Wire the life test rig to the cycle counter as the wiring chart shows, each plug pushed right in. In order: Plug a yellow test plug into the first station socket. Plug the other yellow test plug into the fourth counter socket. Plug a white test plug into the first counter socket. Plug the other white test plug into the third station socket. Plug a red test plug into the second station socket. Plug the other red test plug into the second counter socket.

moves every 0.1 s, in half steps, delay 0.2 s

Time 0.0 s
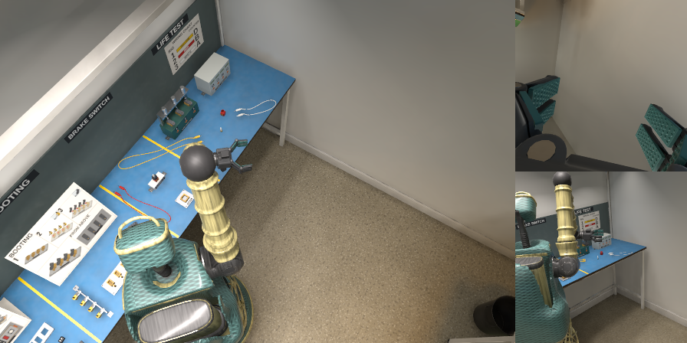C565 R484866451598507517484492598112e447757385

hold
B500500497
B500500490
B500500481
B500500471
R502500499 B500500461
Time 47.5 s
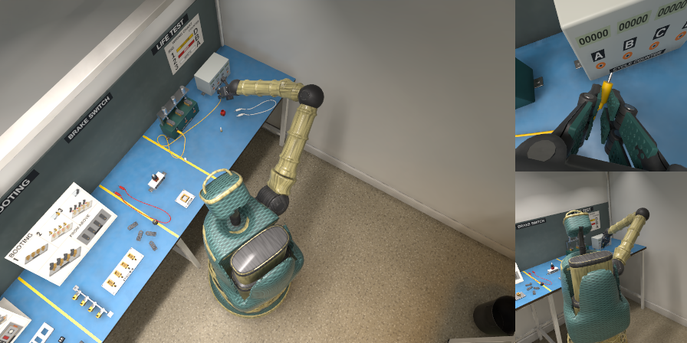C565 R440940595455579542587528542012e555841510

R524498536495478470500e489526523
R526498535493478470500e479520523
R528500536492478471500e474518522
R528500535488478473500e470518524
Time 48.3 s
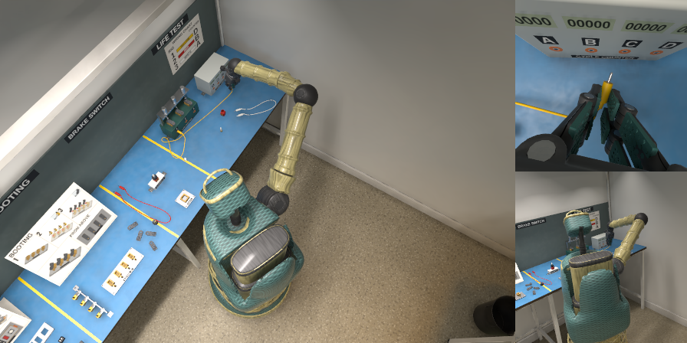C565 R453940611481596520573500568012e551853520

R533496537483476476500
R539498548482478481500
R541502560484482485500
R525508557492490490500e453536528
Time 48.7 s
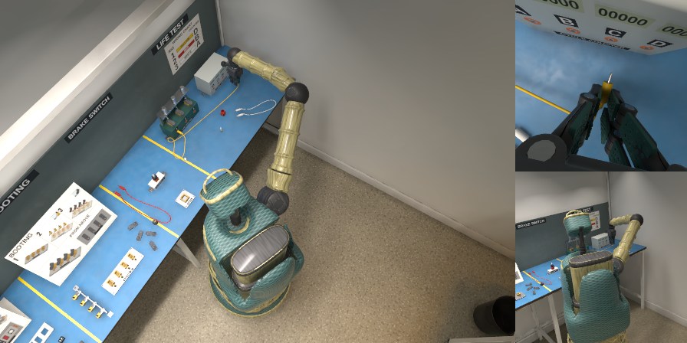C565 R460939619495600506559499580012e541856525

R503514544
R497508520
R498500505
R499498498500500500500
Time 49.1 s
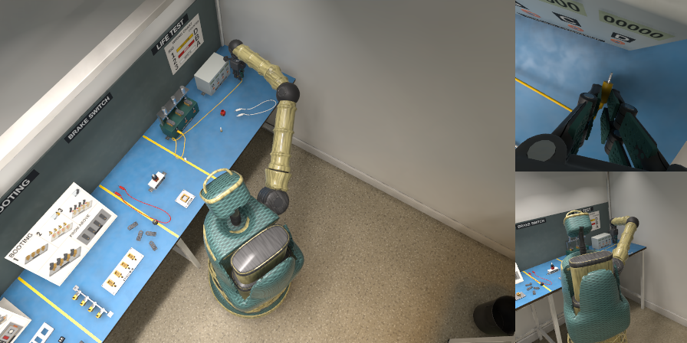C565 R465942630500600500554500584012e531863531

hold
hold
hold
hold
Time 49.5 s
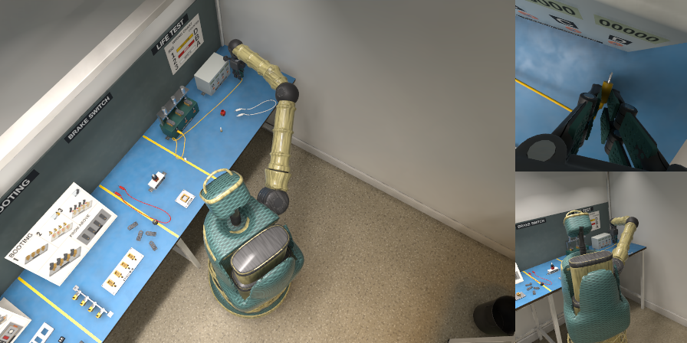C565 R465942630500600500554500584012e530864531

R499496498
hold
hold
hold
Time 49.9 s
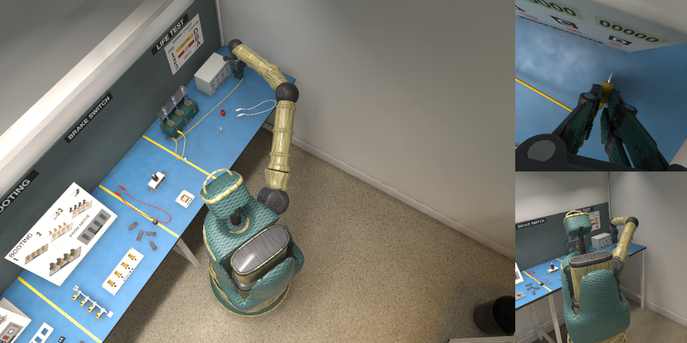C565 R465942630500600500554500584012e530864531

R482502504
R467504510
R462504512502500499500
R466502512
R474500512
